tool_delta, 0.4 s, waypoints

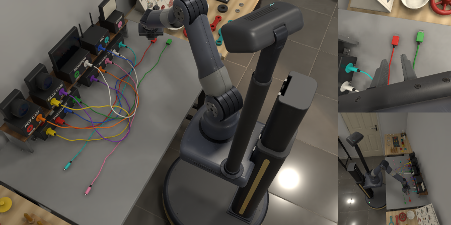R -84 1209 1266, -2 87 49, 100 1 2, 28. Base. Camera 1320, 0 83 56, 100 0 0

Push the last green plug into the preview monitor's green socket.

R527584577477501540500 B500500500
